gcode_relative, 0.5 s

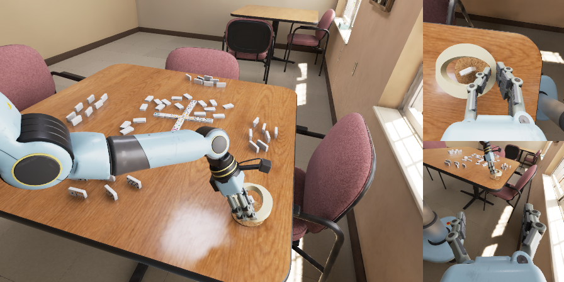R 356 -350 948, 37 88 -28, 92 -32 20, 104. L 582 192 818, 36 -34 -87, -65 -76 3, 11. Camera 276 -134 1345, 40 71 -57, 89 -46 4

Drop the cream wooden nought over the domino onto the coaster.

T2 G91 G1 X-0.5 Y-0.9 Z-32.7 A0.0 B0.0 C0.0 S0.0
